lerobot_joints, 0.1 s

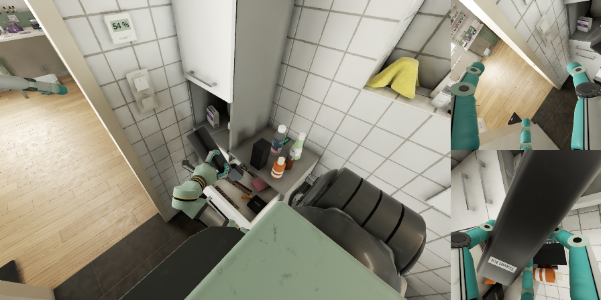R joints 5 1 -13 104 -36 -105 152, 456 -360 77, 37 -88 -30, -62 -48 63, 71, tips 0 -58 145, 30 21 145, -29 22 145. L joints 120 31 -91 115 -134 80 -53, 562 30 508, 75 -32 -57, -48 -86 -15, 142, tips 0 82 147, 71 -41 147, -71 -41 147. Torso joints 463. Camera 84 -54 664, 50 -47 -73, -68 -73 0
{"right_j1.pos": 4.7, "right_j2.pos": 0.7, "right_j3.pos": -12.8, "right_j4.pos": 103.8, "right_j5.pos": -35.5, "right_j6.pos": -104.8, "right_j7.pos": 151.7, "right_grip.pos": 50, "right_thumb_x.pos": 0.0, "right_thumb_y.pos": -58.3, "right_thumb_z.pos": 145.4, "right_index_x.pos": 29.6, "right_index_y.pos": 21.0, "right_index_z.pos": 145.5, "right_middle_x.pos": -28.7, "right_middle_y.pos": 22.4, "right_middle_z.pos": 145.5, "left_j1.pos": 120.5, "left_j2.pos": 31.1, "left_j3.pos": -91.2, "left_j4.pos": 114.6, "left_j5.pos": -133.6, "left_j6.pos": 80.1, "left_j7.pos": -52.9, "left_grip.pos": 100, "left_thumb_x.pos": 0.0, "left_thumb_y.pos": 82.0, "left_thumb_z.pos": 146.6, "left_index_x.pos": 71.1, "left_index_y.pos": -41.0, "left_index_z.pos": 146.5, "left_middle_x.pos": -71.1, "left_middle_y.pos": -41.0, "left_middle_z.pos": 146.6, "t1.pos": 463.3}

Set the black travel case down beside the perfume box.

{"right_j1.pos": 5.5, "right_j2.pos": 1.4, "right_j3.pos": -15.4, "right_j4.pos": 104.6, "right_j5.pos": -34.0, "right_j6.pos": -106.2, "right_j7.pos": 144.7, "right_grip.pos": 40, "right_thumb_x.pos": 0.0, "right_thumb_y.pos": -26.2, "right_thumb_z.pos": 141.5, "right_index_x.pos": 16.5, "right_index_y.pos": 0.1, "right_index_z.pos": 137.5, "right_middle_x.pos": -12.7, "right_middle_y.pos": -4.6, "right_middle_z.pos": 133.6, "left_j1.pos": 120.5, "left_j2.pos": 31.1, "left_j3.pos": -91.2, "left_j4.pos": 114.7, "left_j5.pos": -133.6, "left_j6.pos": 80.1, "left_j7.pos": -52.9, "left_grip.pos": 100, "left_thumb_x.pos": 0.0, "left_thumb_y.pos": 82.0, "left_thumb_z.pos": 146.6, "left_index_x.pos": 71.1, "left_index_y.pos": -41.0, "left_index_z.pos": 146.5, "left_middle_x.pos": -71.1, "left_middle_y.pos": -41.0, "left_middle_z.pos": 146.5, "t1.pos": 463.3}
